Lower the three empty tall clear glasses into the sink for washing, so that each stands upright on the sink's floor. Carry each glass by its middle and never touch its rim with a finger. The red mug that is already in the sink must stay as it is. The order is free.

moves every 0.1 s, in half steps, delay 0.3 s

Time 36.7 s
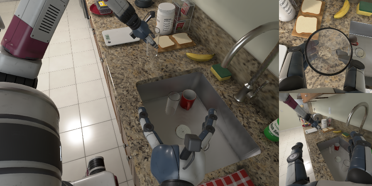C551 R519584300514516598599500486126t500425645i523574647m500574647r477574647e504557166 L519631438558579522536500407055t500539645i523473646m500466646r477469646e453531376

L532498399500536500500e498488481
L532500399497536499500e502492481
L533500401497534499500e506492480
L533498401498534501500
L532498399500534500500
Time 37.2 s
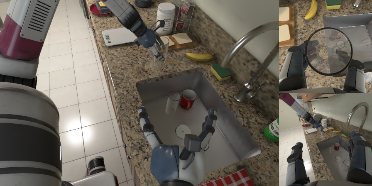C551 R519584300514516598599500486126t500425645i523574647m500574647r477574647e504557166 L526630413562578506508501400055t500539645i523473646m500466646r477469646e451527371

L532500399500534500500
L533498401498534501500e520500473
L533500401498536501500e525502468
L533506401499534498500e527508474
L531512401499534498500e529512477
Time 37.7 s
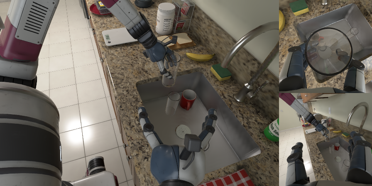C551 R519584300514516598599500486126t500425645i523574647m500574647r477574647e504557166 L535630385560579486477501403055t500539645i523473646m500466646r477469646e454526365

L531524406500532500500e534520484
L529540411500530500500e542530491
L527556421497528499500e546540503
L523570432497524499500
L517586448500518500500
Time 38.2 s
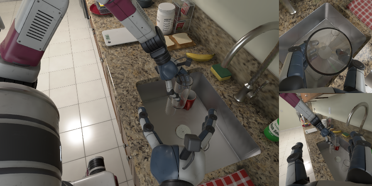C551 R519584300514516598599500486126t500425645i523574647m500574647r477574647e504557166 L543635358553579468448500415055t500539645i523473646m500466646r477469646e462528358

L511596462500512500500
L507602477500508500500e542580542
L504604489e536582543
L499602498e528586546
L497596504499500498500e522584543
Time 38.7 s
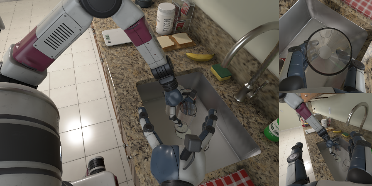C551 R519584300514516598599500485126t500425645i523574647m500574647r477574647e504556166 L548660342545579458433500426055t500539645i523473646m500466646r477469646e477548363

L498580505e514574535
L499558503e509556524
L499530503
hold
hold
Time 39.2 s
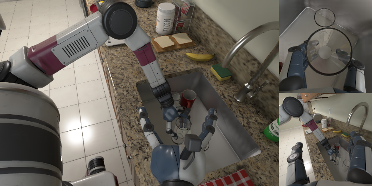C551 R519584300514516598599500486126t500425645i523574647m500574647r477574647e504556166 L548683341545578457432500427055t500539645i523473646m500466646r477469646e483568372

hold
L500514500
L498530501
L498540501
L498540501
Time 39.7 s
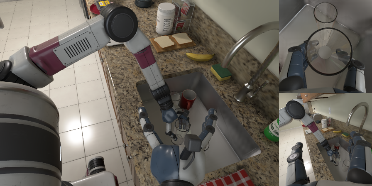C551 R519584300514516598599500486126t500425645i523574647m500574647r477574647e504557166 L548685342546578458432500426055t500539645i523473646m500466646r477469646e484569373

L500530500
L500518500
L500512500
L498510501
L498506501
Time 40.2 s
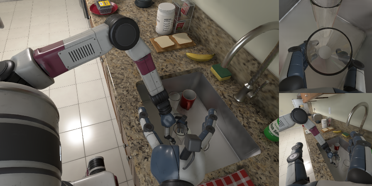C551 R519584300514516598599500486126t500425645i523574647m500574647r477574647e504557166 L548694341546578458432500427055t500539645i523473646m500466646r477469646e485578374

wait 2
L500504500t500483497i500509498m500510498r500510498
Lt500494500i500503500m500503500r500503500
Lt500501500i500499500m500499500r500499500
Lt500502500i500498500m500498500r500498500
Lt500503500i500497500m500497500r500497500
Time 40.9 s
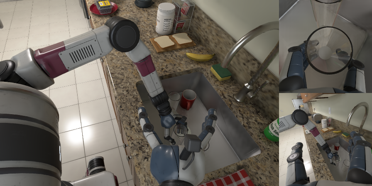C551 R519584300514516598599500486126t500425645i523574647m500574647r477574647e504557166 L548696341546578458432500426057t500540645i523472647m500465646r477468646e485580375

Lt500504500i500496500m500496500r500496500
Lt500512500i500481500m500488500r500486500
Lt500518500i500474500m500481500r500479500
Lt500516500i500476500m500482500r500480500
Lt500509500i500486499
hold
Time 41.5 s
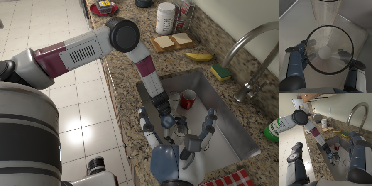C551 R519584300514516598599500486126t500425645i523574647m500574647r477574647e504557166 L548696341546578458432500426073t500548645i523461647m500457647r477459647e485580375

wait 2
Lr500499500
L500498500
L499482503
L497464504
L494442505501500502500e492440488
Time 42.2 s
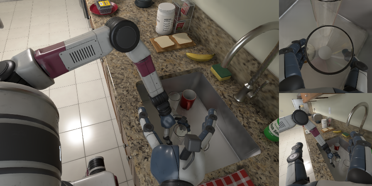C551 R519584300514516598599500486126t500425645i523574647m500574647r477574647e504557166 L548696341546578458432500426099t500559645i523442647m500442647r477443647e485580375

L494422505e487420482
L494410505501500502500e482412475
L492406506e478410468
L490402507501500502500e477412460
L488404508e473414453
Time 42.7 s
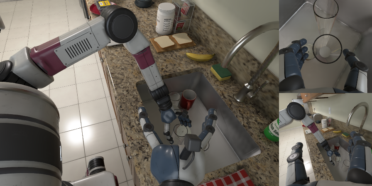C551 R519584300514516598599500486126t500425645i523574647m500574647r477574647e504557166 L547684343545579458432500426099t500559645i523442647m500442647r477442647e483568374

L486404513502500504500
L482406517504500505500
L475408523504502505500
L469412528505502506500
L463418533506500508500
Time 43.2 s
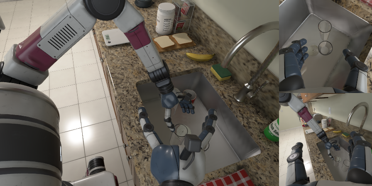C551 R519584300514516598599500486126t500425645i523574647m500574647r477574647e504557166 L544658345545580459433500426099t500559645i523442647m500442647r477442647e475545364

L458422537507500510500e459448446
L455430541507500510500e464458451
L453440542507502510500e466466461
L460454537506502508500
L471468527505500506500
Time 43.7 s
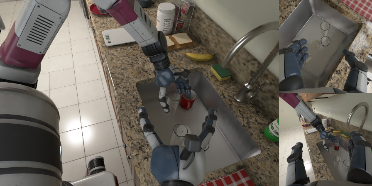C551 R519584300514516598599500486126t500425645i523574647m500574647r477574647e504557166 L534633355540585464433500426099t500559645i523442647m500442647r477442647e461525349

L484484514503500505500
hold
hold
hold
hold
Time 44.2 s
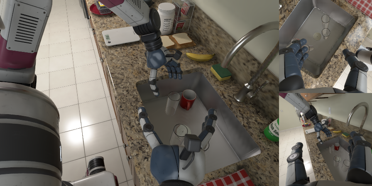C551 R519584300514516598599500486126t500425645i523574647m500574647r477574647e504557166 L526624362535588468433500426099t500559645i523442647m500442647r477442647e456521345

hold
hold
hold
hold
hold
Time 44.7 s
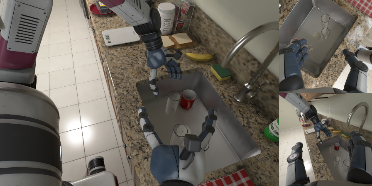C551 R519584300514516598599500486126t500425645i523574647m500574647r477574647e504557166 L526624362534588468432500426099t500559645i523442647m500442647r477442647e456521345

hold
hold
hold
hold
hold
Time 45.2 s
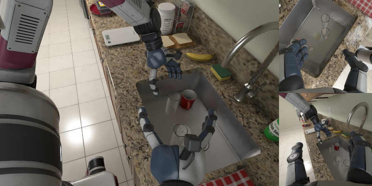C551 R519584300514516598599500486126t500425645i523574647m500574647r477574647e504557166 L526624362534588468432500426099t500559645i523442647m500442647r477442647e456521344

done
